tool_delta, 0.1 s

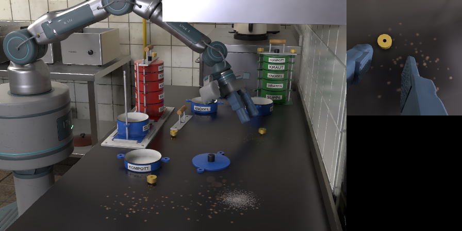R 248 450 1315, 42 84 -35, -66 2 -75, 45. Base. Camera 505, 0 32 95, 100 0 0

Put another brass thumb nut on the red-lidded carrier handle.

R528484528504501491500 B500500500
